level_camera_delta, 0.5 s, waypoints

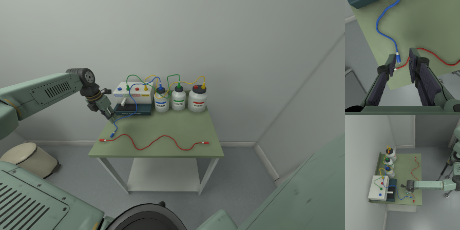R -340 427 464, 6 99 14, 94 -1 -34, 26. Base. Head -30 41. Camera 556, 0 66 75, 100 0 0

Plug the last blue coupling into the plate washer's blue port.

R480577491484482505500 B500500500
